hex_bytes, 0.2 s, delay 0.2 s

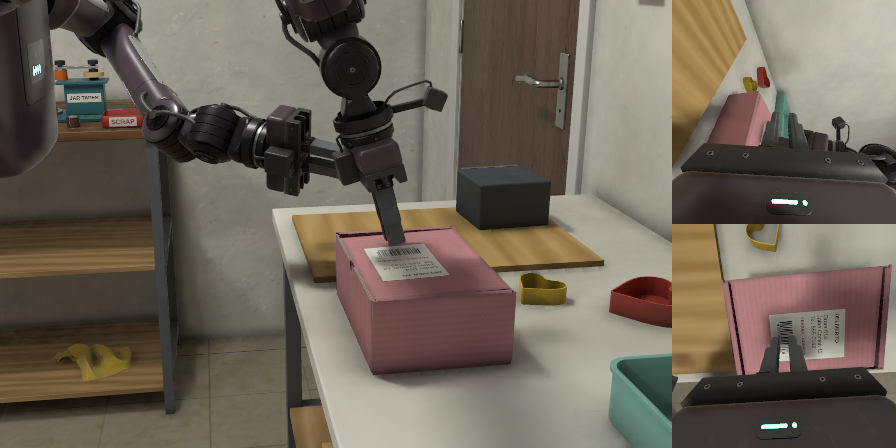R 67 320 998, 25 97 4, 17 0 -99, 12. L 25 266 1121, 93 14 -33, 5 -96 -28, 12. Base. Camera 429, 0 30 96, 100 1 0

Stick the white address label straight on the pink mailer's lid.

81494D6838008008008878008008008087FF80888F800800800
